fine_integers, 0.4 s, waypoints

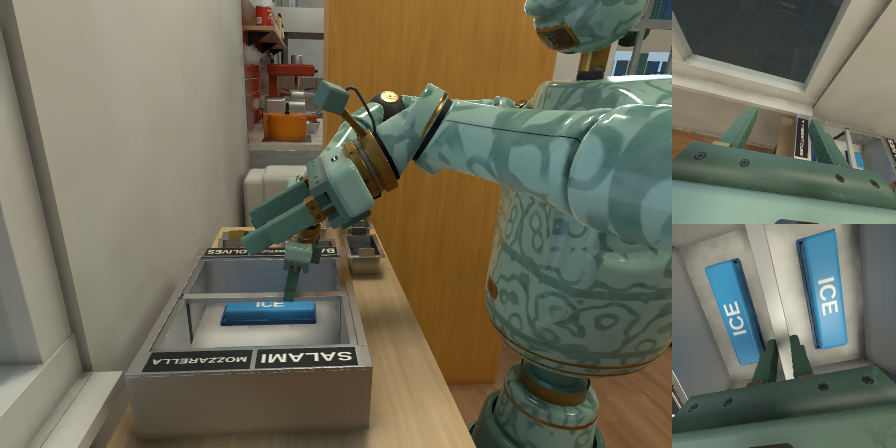R 544 4 126, 18 3 -98, 17 -99 0, 18. L 508 321 384, 85 17 -50, 20 -98 1, 72. Base. Camera 387 729 541, 9 -94 -34, -99 -10 2
54446,432,12578,-31041,-2619,-2908,1847,50795,32055,38385,-26331,-2697,-15180,7166,0,0,0

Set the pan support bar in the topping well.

54433,323,12032,-31055,-2759,-2769,4305,50880,32034,38351,-26336,-2694,-15169,7166,0,7,3
